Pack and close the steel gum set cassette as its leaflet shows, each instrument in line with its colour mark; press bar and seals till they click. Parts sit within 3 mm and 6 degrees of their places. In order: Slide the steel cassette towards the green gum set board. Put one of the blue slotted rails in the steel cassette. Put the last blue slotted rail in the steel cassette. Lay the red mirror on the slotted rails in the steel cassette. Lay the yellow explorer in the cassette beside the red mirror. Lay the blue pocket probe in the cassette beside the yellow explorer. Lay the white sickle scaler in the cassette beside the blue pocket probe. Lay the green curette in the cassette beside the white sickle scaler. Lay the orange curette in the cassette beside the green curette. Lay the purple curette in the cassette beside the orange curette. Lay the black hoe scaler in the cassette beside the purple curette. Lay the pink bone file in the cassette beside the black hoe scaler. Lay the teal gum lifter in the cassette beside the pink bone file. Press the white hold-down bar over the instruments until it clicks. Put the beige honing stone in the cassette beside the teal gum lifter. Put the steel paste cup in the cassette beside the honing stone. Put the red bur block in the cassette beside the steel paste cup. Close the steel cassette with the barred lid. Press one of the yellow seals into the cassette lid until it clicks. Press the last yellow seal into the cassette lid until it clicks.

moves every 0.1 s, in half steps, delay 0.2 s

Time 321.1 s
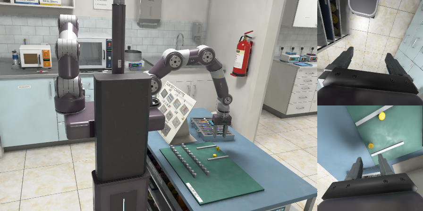C521 R599674584500600500402500478046e563558577 L389647609500600500407500463094e398531573

R498520489
hold
hold
hold
hold
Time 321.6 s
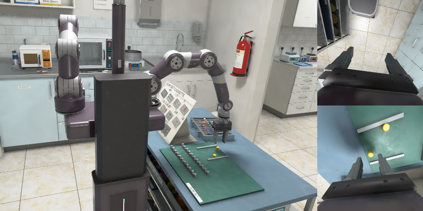C521 R599679581500600500403500475046e565561576 L389647609500600500407500463094e398531573

hold
R498498501
hold
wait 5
R499508498500500500486
R496518498
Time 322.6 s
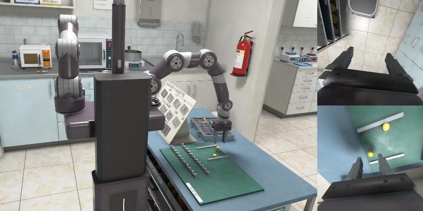C521 R599679581500600500403500475046e565561576 L389647609500600500407500463094e398531573

R496528498
R496532498
R498532497
R498528497
R497520499
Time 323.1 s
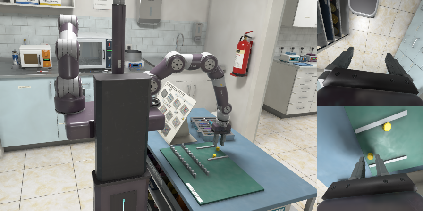C521 R599685581500600499403500475032e567567576 L389647609500600500407500463094e398531573

R497514499
hold
hold
R499498498500500500468
hold
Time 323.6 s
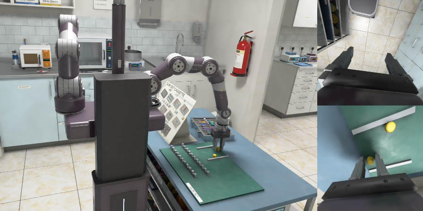C521 R599690581500600499403500475032e568570577 L389647609500600500407500463094e398531573

hold
hold
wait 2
R498484501
R498466501
R497446502500494500500
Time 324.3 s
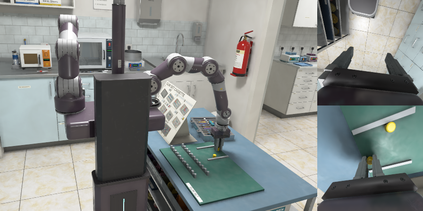C521 R599689581500600499403500475017e568569577 L389647609500600500407500463094e398531573

R496436508500488500500
R492434524500478500500
R490442543498470501500
R488456558498464501500
R487470568501462502500
